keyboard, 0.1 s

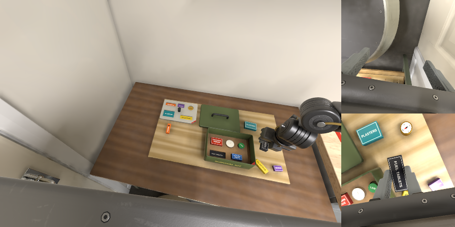R 418 614 277, 14 95 29, 90 0 -44, 27. L -270 1094 -18, 1 100 9, -94 -2 33, 110. Camera 1519, 0 82 57, 100 0 0

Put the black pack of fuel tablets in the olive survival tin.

R> a6 r5 s1 q4 x3
